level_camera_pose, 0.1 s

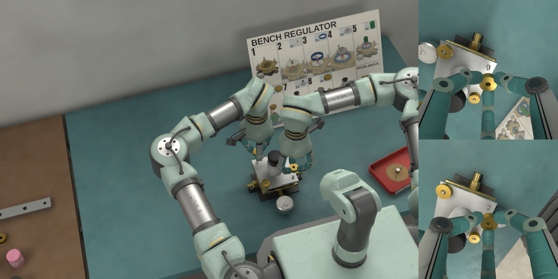R 136 1395 980, 0 100 0, 13 0 -99, 18, tips 0 -16 146, 15 9 146, -15 9 146. L 37 1395 1038, 0 100 0, -92 0 38, 18, tips 0 17 145, 15 -8 146, -15 -9 146. Base. Camera 1523, -6 79 61, 100 7 0
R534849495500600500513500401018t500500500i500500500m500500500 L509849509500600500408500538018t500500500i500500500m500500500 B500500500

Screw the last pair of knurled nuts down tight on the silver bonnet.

R534849495500600500513500401003t500513494i484491491m516490490 L509849509500600500407500538003t500488494i484507491m516509490
